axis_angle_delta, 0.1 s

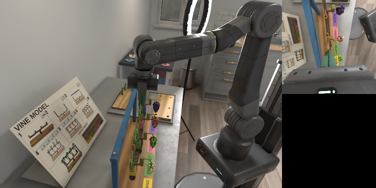R 493 -138 283, 1 0 -100, -88 48 0, 2. Base. Camera 742 434 692, -34 -79 -51, -93 37 4

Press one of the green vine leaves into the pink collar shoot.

position: 0.0 0.0 -0.4; gripper: 0.0
base: 0.0 0.0 0.0
